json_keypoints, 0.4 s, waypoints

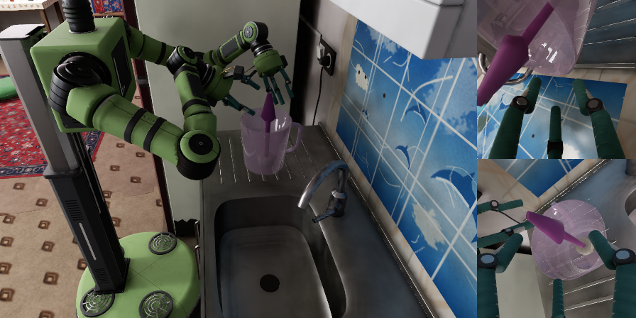R 478 -51 386, 79 10 -60, 4 -99 -12, 87. L 589 9 365, 30 -63 -71, 11 76 -64, 45. Camera 360 -917 826, 8 80 -59, 99 -10 -1
{"right": {"points": [383.0, -63.2, 458.4, 475.8, 2.1, 392.3, 479.8, -103.6, 379.5]}, "left": {"points": [553.2, 85.5, 450.3, 592.7, 34.3, 344.0, 585.8, -15.7, 385.7]}}

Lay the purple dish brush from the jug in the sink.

{"right": {"points": [426.3, -53.5, 438.4, 518.8, 12.1, 372.2, 523.2, -93.6, 359.3]}, "left": {"points": [561.1, 73.5, 397.0, 600.4, 22.3, 290.7, 593.7, -27.7, 332.5]}}
